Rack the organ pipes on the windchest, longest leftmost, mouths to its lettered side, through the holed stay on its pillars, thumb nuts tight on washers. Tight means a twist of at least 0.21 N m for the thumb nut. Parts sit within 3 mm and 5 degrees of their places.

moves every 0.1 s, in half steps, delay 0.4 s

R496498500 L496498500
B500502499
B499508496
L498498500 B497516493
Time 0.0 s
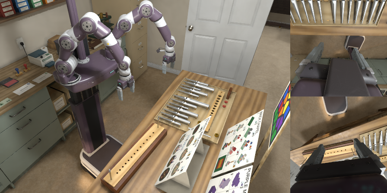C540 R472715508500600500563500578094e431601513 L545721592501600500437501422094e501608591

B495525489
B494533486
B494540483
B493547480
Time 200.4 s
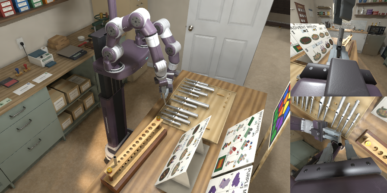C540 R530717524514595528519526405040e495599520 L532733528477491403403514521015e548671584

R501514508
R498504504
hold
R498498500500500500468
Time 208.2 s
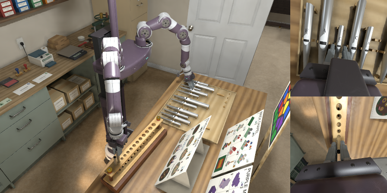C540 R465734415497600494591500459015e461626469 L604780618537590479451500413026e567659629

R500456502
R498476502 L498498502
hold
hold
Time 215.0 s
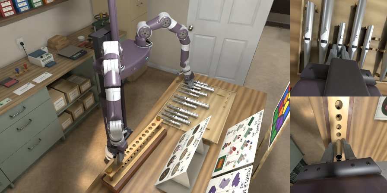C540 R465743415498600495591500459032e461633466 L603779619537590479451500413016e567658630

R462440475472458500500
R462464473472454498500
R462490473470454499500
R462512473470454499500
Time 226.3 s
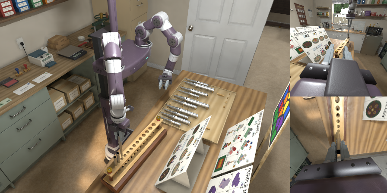C540 R469714421497600494589500455016e463609475 L531721537476492403403513522031e551658591

R498572502
R500574504
R500564504
R498548504
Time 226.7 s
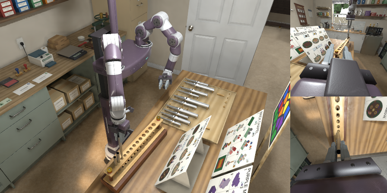C540 R469719420497600494590500456016e463613472 L531721537476492403403513522031e551658591

R498532504
R500520502
R500516502
hold
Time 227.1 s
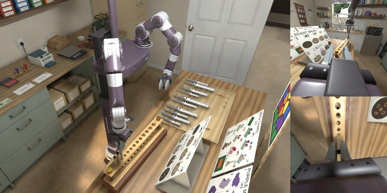C540 R469734420497600494590500456016e463623468 L531721537476492403403513522031e551658591

R498502504
hold
hold
hold
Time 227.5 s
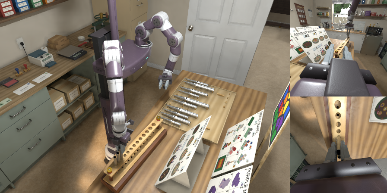C540 R469738420498600494590500456016e464626466 L531721537476492403403513522031e551658591

hold
R500496504
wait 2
R498496504
hold
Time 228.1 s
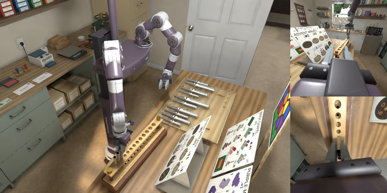C540 R469739420498600494590499456016e464626466 L531721537476492403403513522031e551658591

hold
R500500504
R500502504500500500517
hold
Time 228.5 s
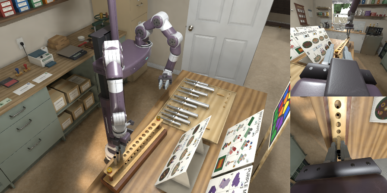C540 R469739420498600494590499456016e464626466 L531721537476492403403513522031e551658591

R498500504
hold
hold
hold
hold
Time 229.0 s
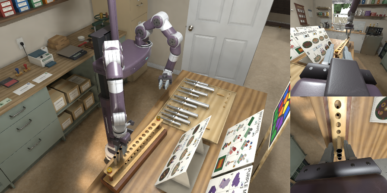C540 R469739420497600494590499456033e464626466 L531721537476492403403513522031e551658591

R500480504 L504508498504494502495
R500462504 L509518491513486507500
R500454502 L517532485521478512500
R498460502 L524544480529470516500
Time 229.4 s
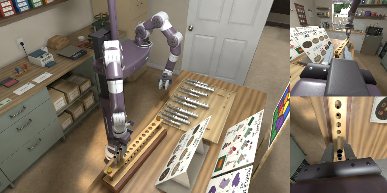C540 R469740420498600494590499456033e464626466 L531721537476492403403513522031e551658591

R498476502 L528554474534464519500
R498490502 L530556473538460521500
L530558473540460521500
L530560475540460521500
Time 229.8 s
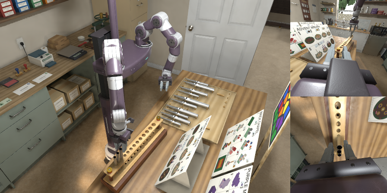C540 R469734420498600493590499456033e464622468 L533724535485499401401507515026e549658588

L530560477538458521500
L530558479540458521500
L529558481540458521500
L527558482540458521500
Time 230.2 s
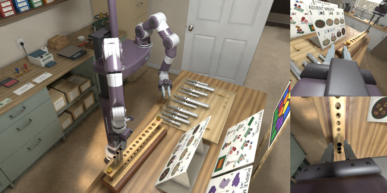C540 R469731420498600494590499456033e463620469 L539736528509523403401492489026e542655577

L527558482540458521500
L525556482540460521500
L523554482540460521500
L521554484540460521500
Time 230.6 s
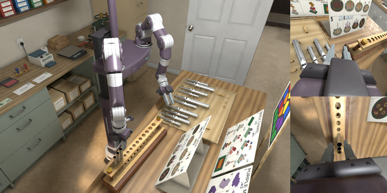C540 R469731420497600494590499456033e463620469 L546751522531554422412485455026e529651564

L519550486538460521500
L515544487534464519500
L507532487525474516500
L501520494515484513500
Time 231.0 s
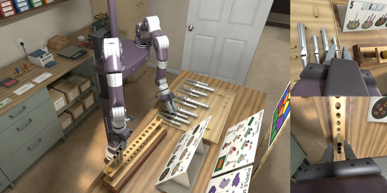C540 R469731420497600494590499456033e463620469 L552763518540577450431490428026e524651556

L500508500
L500500504502498502500
L500498504
hold
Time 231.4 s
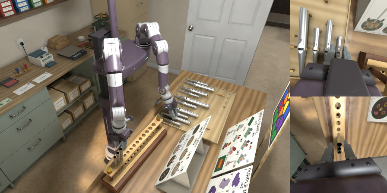C540 R469731420497600494590499456033e463620469 L555772514538589477449499414026e525655549

hold
hold
hold
hold
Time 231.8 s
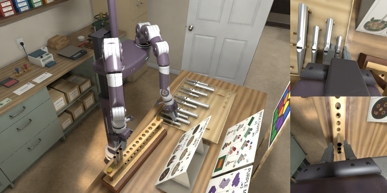C540 R469731420498600494590499456033e463620469 L555772514537591479451500413026e525655549

L501498506
hold
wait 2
L487502509
L473508514
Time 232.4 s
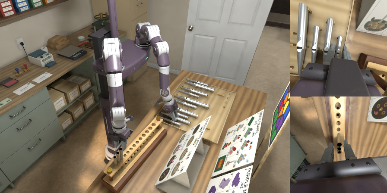C540 R469731420498600494590499456033e463620469 L555772514537591479451500413026e525655549

L460518520
L456528522500498500500
L469534519
L487536509
L498530504
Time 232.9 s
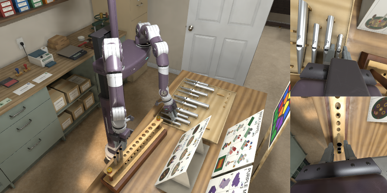C540 R469731420497600494590500456033e463620469 L552774516537591479451500413026e522656549

L500522502
L500510502
hold
hold
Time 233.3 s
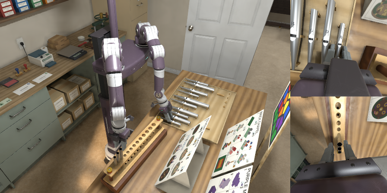C540 R469731420498600494590499456033e463620469 L547780518537591480452500412026e520662549

hold
L498498504498500500483
hold
hold
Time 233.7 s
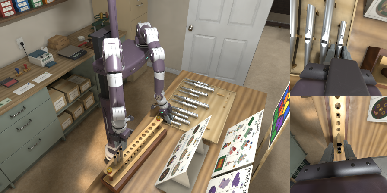C540 R469731420497600494590500456033e463620469 L547784518537591480452500412026e520665549

L500498502
R501496506500502500508 L500496502
R508494517502504500500 L500482502
R517492533504508500500 L500464502500502498504
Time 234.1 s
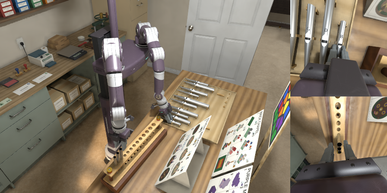C540 R469731420498600494590499456033e463620469 L547783518537590479452500412017e520665549

R529488558506514499500 L498442500494508495500
R541484577506518499500 L498426498485516491500
R548480592508522499500 L497422494477526484500
R553480598510524499500 L497430492468532481500
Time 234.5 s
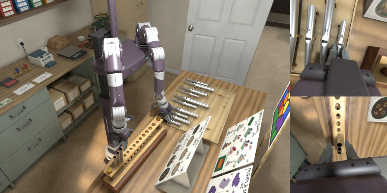C540 R470731422497600495589500454041e465618470 L547781518537590479452499412017e520661549

R555480598512526497500 L493434489464536479500
R555482598512526497500 L489438491462538479500
R555480598512526497500 L486440495462540479500
R555480600512524499500 L482444500462540479500
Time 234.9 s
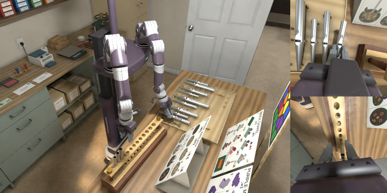C540 R479728438497600500582502442041e471611477 L546767517540584463440494421017e519650554

R555480600512524499500 L482446506462538479500
R555480600512526497500 L481448510460538479500
R557480597512526497500 L479452514460540479500
R557480597512524497500 L479456518460540479500
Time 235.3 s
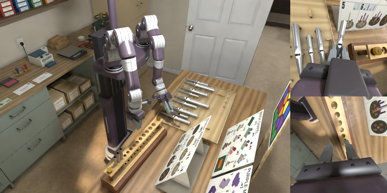C540 R490724457499600507569506428041e478604486 L544754515537564433419486443017e521649560

R555480600512524497500 L480460522462540479500
R555480600514526497500 L480462526460540477500
R557478597514526497500 L481468532460538477500
R557478597512526497500 L481474536460538479500
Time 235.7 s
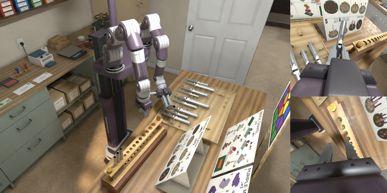C540 R502720477501599514556511418041e485599495 L540744517523539411405488471017e530654567

R555478600512524497500 L483480536464536481500
R557478597512524497500 L485488535468534481500
R554480592512524497500 L488494529475526486500
R547482582512522497500 L492496521483516491500
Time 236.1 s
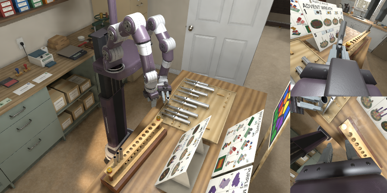C540 R512717494505598520542516411041e489597503 L536737521503515401400497496017e538661575

R533486561510516497500 L497498510492508495500
R522490540506510497500 L498498502
R512494519
R503496508502502498500
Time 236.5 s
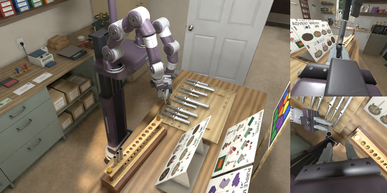C540 R524713514510596525526522406041e493594514 L533735528481493402402511519017e546670584

hold
hold
hold
hold
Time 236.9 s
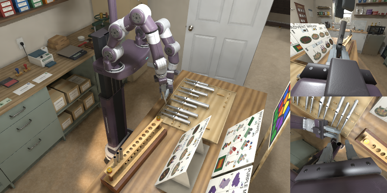C540 R529711523513595528518525405041e495593520 L533735529477490403403514522017e547672585

R498500500
R498500498 L496498500
hold
L498498500
hold
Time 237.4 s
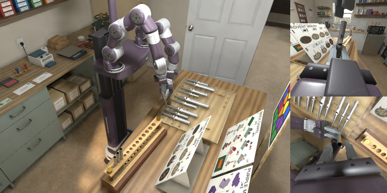C540 R529711523513595528518526405041e495593520 L533735529477490403403514521017e547672585

hold
R494512505500500498500
R491528509
R493542513500502498500
R499546514
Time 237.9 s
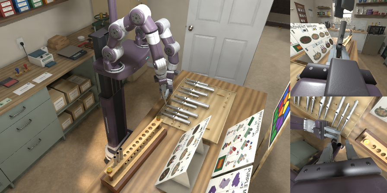C540 R529711523513595528518526405041e495593519 L533735529477490403403514521017e547672585

R501540514
R503530512
R503516508
hold
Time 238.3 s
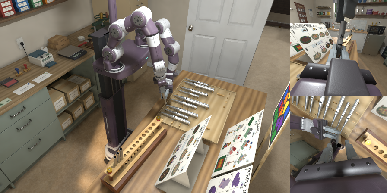C540 R528718525514595528517526405041e499599518 L533735529477490403403514521017e547672585

hold
R496498500500500498467
hold
hold
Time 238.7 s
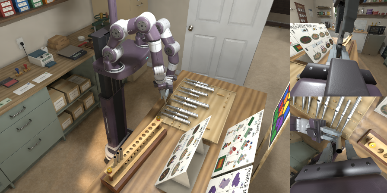C540 R529724526514595528517526405041e501602519 L533735529477490403403514521017e547672585

hold
L498498500500500500515
R498498502
hold
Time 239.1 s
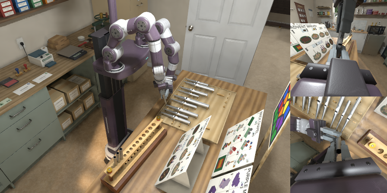C540 R529724526515595528518525405017e501602519 L533735529477490403403514521017e547672585

hold
L498498504
L499496512
L498490524
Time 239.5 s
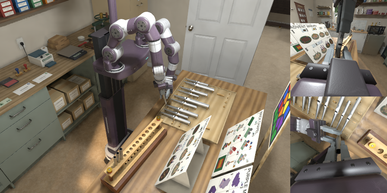C540 R529724526515595528518525405017e501602519 L533735528477490403403514521032e547672585

L497476536
L494464543
L491450531
L487444513
L488452501
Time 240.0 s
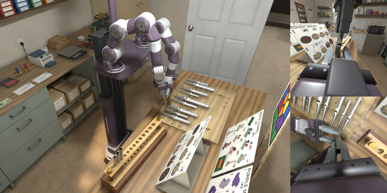C540 R529724526515595528518525405017e501602519 L533733532477491403403514521032e548670588

L492468497
L494482499
hold
L498498502
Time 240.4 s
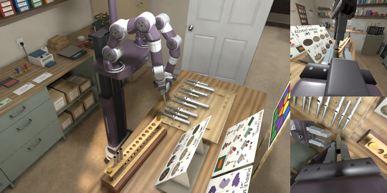C540 R529724527515595528518525405017e501602519 L531724537478491403403514521032e549660591

hold
R498496500 L500500502500498500496
R491488489498498500500 L511506509504494504500
R484476475496494500500 L524518518513488507500
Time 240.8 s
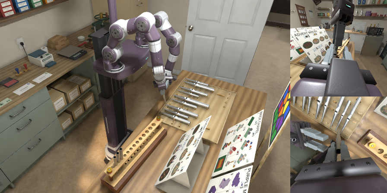C540 R529724526515595528518525405017e501602519 L530721537477491403403514521032e549658590

R476458456494488501500 L543532532521478512500
R467444439494482503500 L560544545529470516500
R459440425492478503500 L573552556534464519500
R455442416490478503500 L579556559538462521500
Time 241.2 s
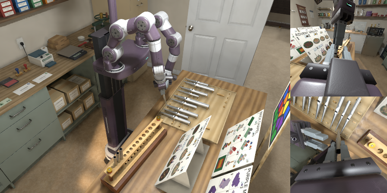C540 R528722525515595528519525405017e499600518 L532722538480492402403512519028e550658593

R450446410488476503500 L580558561538460521500
R448452406488474505500 L578558562538460521500
R448460404488474505500 L578560564540460523500
R445466402488474503500 L580558565540460523500
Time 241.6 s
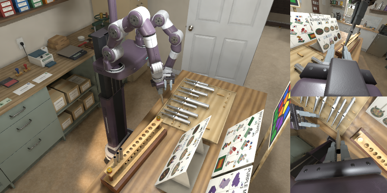C540 R523712514512596526529521407017e492593514 L543730546498509400400500502028e554658601

R443472403488472503500 L578558568540460521500
R443476401486472503500 L576558570540460521500
R441484399486472503500 L574558570540460523500
R441490399486472503500 L576556572540458523500
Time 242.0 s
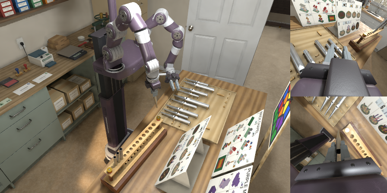C540 R512702492506598520547515413017e480588509 L562744560524540411406487469028e559653611

R441498399486472503500 L574556572542458522500
R441504399486472503500 L572554570542460520500
R439514401488472503500 L568552568540462521500
R439520403488472503500 L559544561534466519500
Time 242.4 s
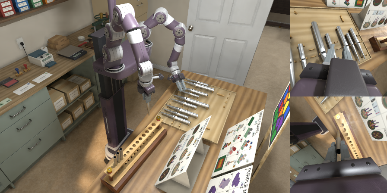C540 R500698471502599513563508423017e474588502 L578757575537566434421485440028e561650613

R440528405486472503500 L544532546527474514500
R440536409486474503500 L529520532519482508500
R445544416488476503500 L512508517510490505500
R449544426490478503500 L505500506
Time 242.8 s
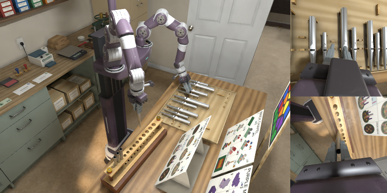C540 R488700450499600505577504436017e470594492 L593768589539585465442494419028e564651610

R463536447492484501500
R477524466492490501500
R489510485
hold
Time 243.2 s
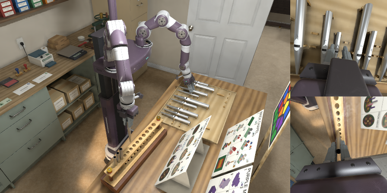C540 R477708432497600498587501451017e466603481 L598772594537590479452499412028e565652609

hold
hold
R498498502
hold
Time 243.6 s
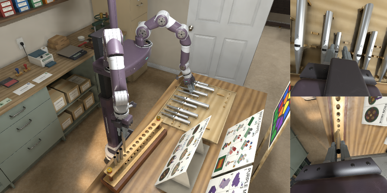C540 R472713425497600494590500457017e464606478 L598772594537591479452500412028e564652609

R498506502 L493502507
R498522502498500500500 L483506514
R498546502496500502500 L473514518
R498566502 L466526523
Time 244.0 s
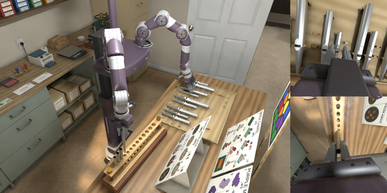C540 R472712425497600494590500457017e464606478 L599772594537591479452500412028e564652609

R500576500 L468534521
R500574500 L483536512
R498560502 L494534505
R498540502 L498526502
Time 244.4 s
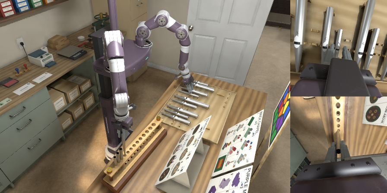C540 R472718425497600493590500457017e465609476 L596774596537590479452500412028e564653610

R498526504 L498516502
R498518504
R498512504
hold
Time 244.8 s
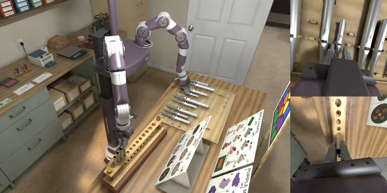C540 R472733425496600493590500457017e466619471 L592781598537591479452500412028e564660612

hold
hold
R498502504
R498504504500500500517 L500498504500500500483
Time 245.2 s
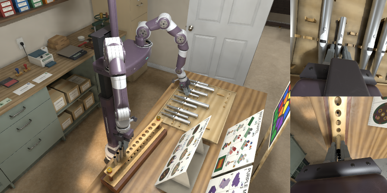C540 R472738425496600492590500457017e466623469 L591784598537590479452500412028e564662612

R498504504
hold
hold
R500494502 L498496500
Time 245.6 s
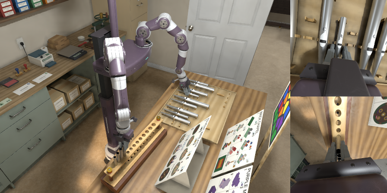C540 R472739425496600492590500457027e467623469 L592784599537591480452500412018e564662612

R500482504 L498482500
R503466508502502500500 L498464498498502498500
R512452527504508500500 L490444483494508495500
R527446552506514499500 L479432464487514493500
